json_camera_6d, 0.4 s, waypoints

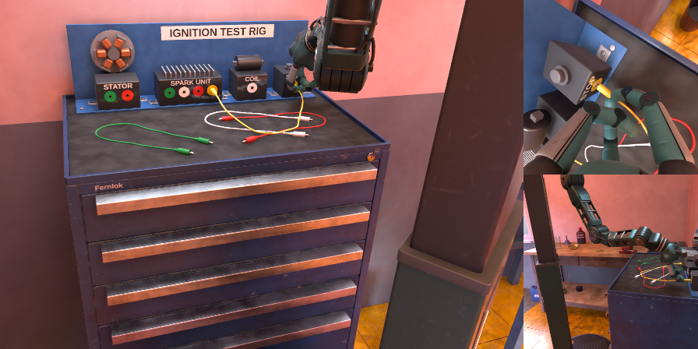R 94 -229 1330, -19 60 78, 28 79 -54, 15, tips 0 30 106, 8 4 148, -8 4 149. Base. Camera 1418, 5 -88 -47
{"arm": {"position": [0.094, -0.229, 1.330], "rotation": [0.942, -0.109, 0.319, 0.276, 0.793, -0.544], "gripper": 0.015, "thumb": [0.000, 0.030, 0.106], "index": [0.008, 0.004, 0.148], "middle": [-0.008, 0.004, 0.149]}, "base": [0.000, 0.000, 0.000]}

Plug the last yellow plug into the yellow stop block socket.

{"arm": {"position": [0.088, -0.238, 1.344], "rotation": [0.942, -0.115, 0.315, 0.276, 0.800, -0.533], "gripper": 0.013, "thumb": [0.000, 0.030, 0.106], "index": [-0.007, -0.004, 0.138], "middle": [0.007, -0.004, 0.139]}, "base": [0.000, 0.000, 0.000]}
